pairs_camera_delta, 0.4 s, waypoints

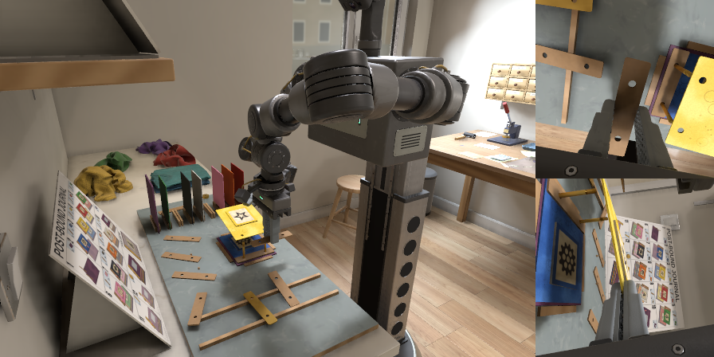R -60 78 1033, -45 40 -80, 6 -88 -47, 1. L 9 140 850, 1 93 36, -47 -31 83, 23. Base. Camera 1371, -1 -93 -36

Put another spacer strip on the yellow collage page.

R: position x=+3 y=+10 z=-1 grip=-1 | L: position x=+0 y=+0 z=+0 grip=-23 | base forward=+0 left=+0 turn_left=+0.0
